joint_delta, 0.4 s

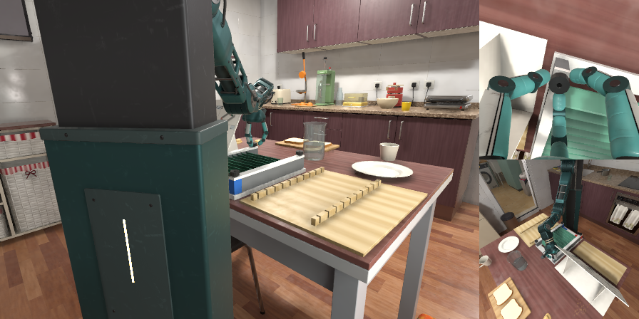R joints 6 45 58 32 -74 130, 673 2 88, 6 2 -100, -73 -69 -6, 30, tips 0 -22 153, 21 12 153, -20 12 153. Torso joints 648. Base. Camera -450 -238 322, 93 25 -26, 26 -97 -2

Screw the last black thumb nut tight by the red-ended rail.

R507513474533479432480t500506499i493497498m508496498 B500500500
